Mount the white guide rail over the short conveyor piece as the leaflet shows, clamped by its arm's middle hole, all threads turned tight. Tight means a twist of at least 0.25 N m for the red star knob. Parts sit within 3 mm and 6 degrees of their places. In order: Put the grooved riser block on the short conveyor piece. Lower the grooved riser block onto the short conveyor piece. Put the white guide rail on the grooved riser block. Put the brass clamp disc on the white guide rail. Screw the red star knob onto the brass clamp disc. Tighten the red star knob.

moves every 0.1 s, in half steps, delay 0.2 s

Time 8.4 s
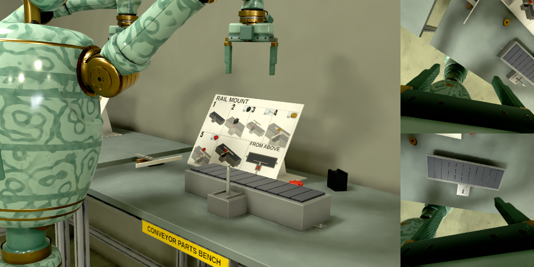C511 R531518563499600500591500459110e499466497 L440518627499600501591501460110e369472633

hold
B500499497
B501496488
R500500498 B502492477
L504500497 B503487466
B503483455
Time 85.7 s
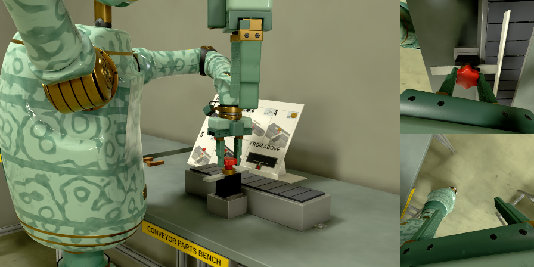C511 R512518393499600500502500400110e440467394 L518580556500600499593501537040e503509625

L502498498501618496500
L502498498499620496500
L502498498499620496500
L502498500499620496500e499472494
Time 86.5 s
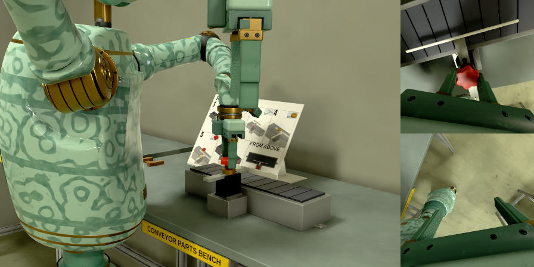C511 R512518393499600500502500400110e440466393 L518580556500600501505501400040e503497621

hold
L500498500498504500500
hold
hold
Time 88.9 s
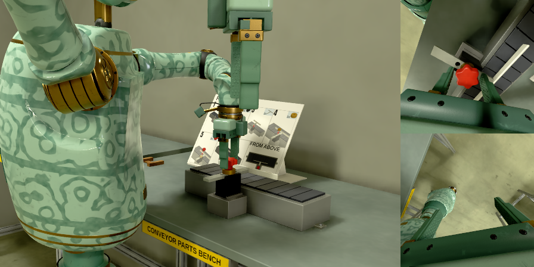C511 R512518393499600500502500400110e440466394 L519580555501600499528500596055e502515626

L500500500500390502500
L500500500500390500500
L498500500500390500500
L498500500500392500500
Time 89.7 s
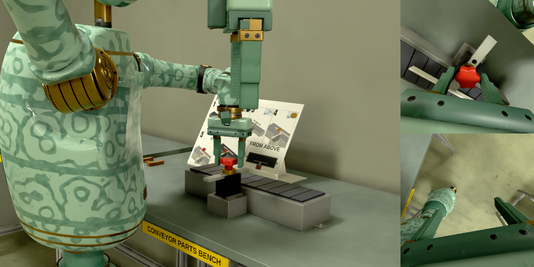C511 R512518393499600500502500400110e440466394 L519580556501600499402501521055e501527626

L500500500500434500500
hold
hold
hold
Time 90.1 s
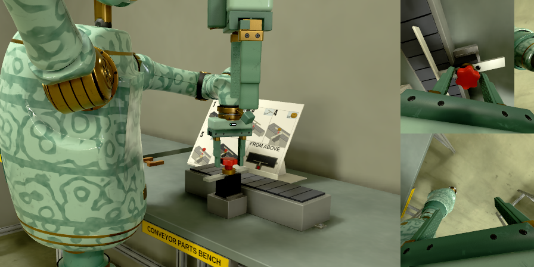C511 R512518393499600500502500400110e440466394 L519580555501600500404501471055e501531626

L498498500500500500460
L498498500500500500460
L500500500500500500460
hold
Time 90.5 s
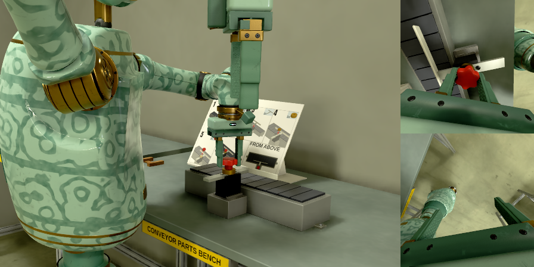C511 R512518393499600500502500400110e440466394 L518580555501600500404501471040e501531626

L500500500500526500500
L500500500500574500500
L500500500500608500500
L500500500502616500500
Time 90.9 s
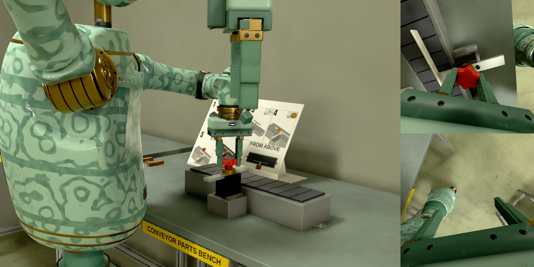C511 R512518393499600500502500400110e440466394 L518580555501600500400501496040e501529626

L500500500502616498500
L500500500500616498500e504462499
L500498500500618498500
L502498500500620498500
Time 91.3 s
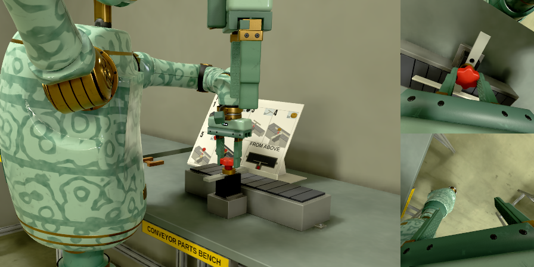C511 R512518393499600500502500400110e440466394 L518580556500600500425500566040e502524626

L502498500500620498500
L502498500500616498500
L502498500500618498500
L502498500500618498500
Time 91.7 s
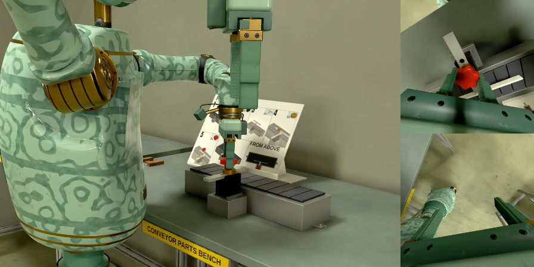C511 R512518393499600500502500400110e440466394 L518580556500600500514500599040e502516626

L502498498500616498500
L502498498500618498500
L502498498499618496500
L502498498499618496500
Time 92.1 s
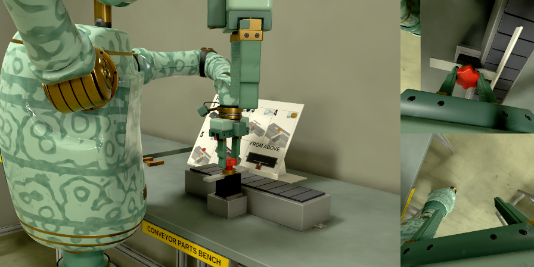C511 R512518393499600500502500400110e440466394 L518580556500600500586500552040e503510625

L502498498500618498500
L502498498501618496500e503470492
L502498498501618496500
L500498498499618496500
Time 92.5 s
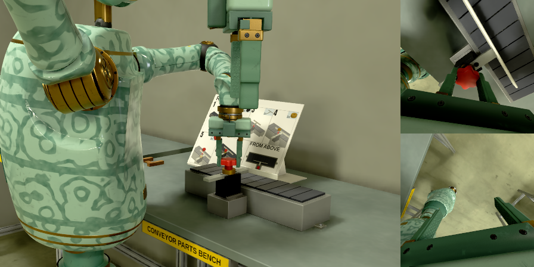C511 R512518393499600500502500400110e440466394 L518580556499600500597501478040e503507624

L500498498499606496500
L500498498500584498500
L500498498498564498500
L500498498498548498500
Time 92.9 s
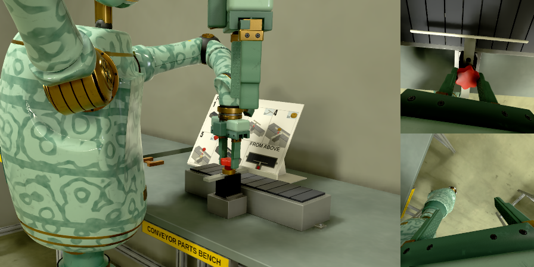C511 R512518393499600500502500400110e440467394 L518580556500600501551501414040e504501622

L500498498498534498500
hold
hold
hold
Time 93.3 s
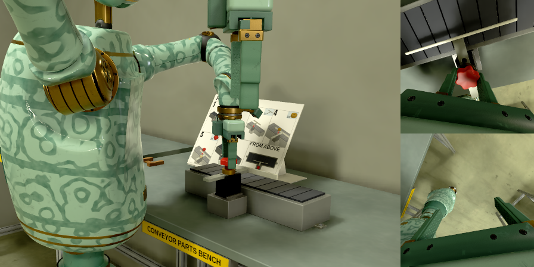C511 R512518393499600500502500400110e440467394 L518580556500600501523501403040e504499622

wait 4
L500498498498504500530
hold
hold
hold
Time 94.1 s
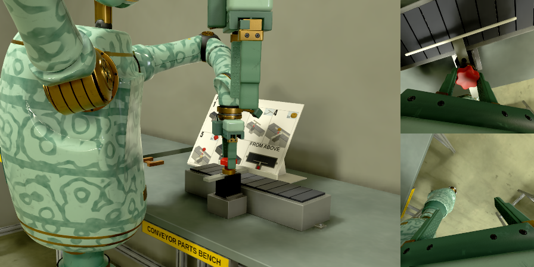C511 R512518393499600500502500400110e440467394 L518580556500600500522500402066e503499622

L498490500
L498474500
L496450499500496500500
L491424495500490500500
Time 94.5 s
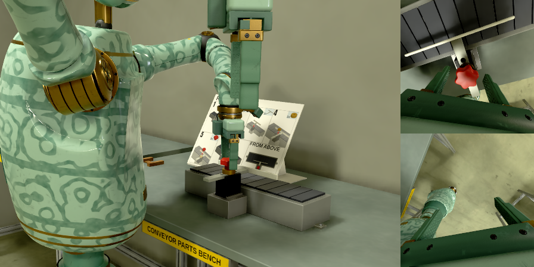C511 R512518393499600500502500400110e440467394 L518578556500600500521500402070e503498622

L479414491500478500500e480448501
L461422483500460500500e485456496
L457442480500456500500e493472493
L468468484500466502500e497484496
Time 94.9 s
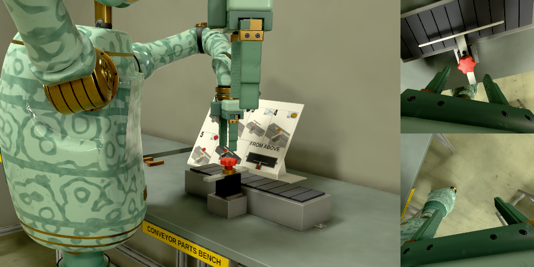C511 R512518393499600500502500400110e440466394 L515563554501600499533499406070e499489623

L483484492500478502500
L492494497
hold
hold
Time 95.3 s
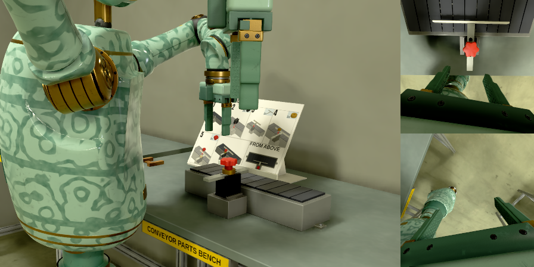C511 R512518393499600500502500400110e440467394 L510556551501600500554500416070e499486622

hold
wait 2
L500500502
hold
hold
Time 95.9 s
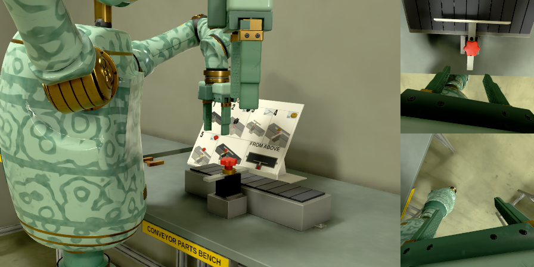C511 R512518393499600500502500400110e440467394 L509556551501600500553500415070e499486622

L498500500
hold
hold
hold
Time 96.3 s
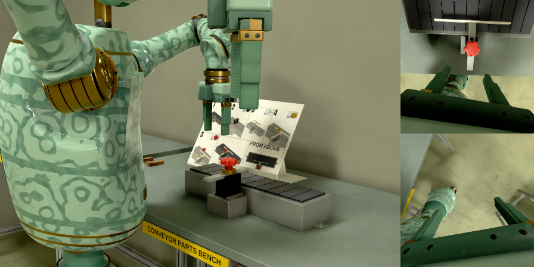C511 R512518393499600500502500400110e440467394 L509556552501600500553500415070e499487622

hold
hold
hold
hold
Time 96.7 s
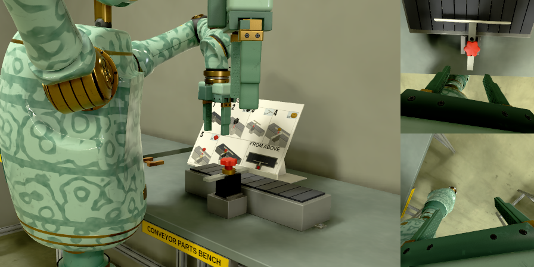C511 R512518393499600500502500400110e440467394 L509556552501600500553500415070e499487622

done
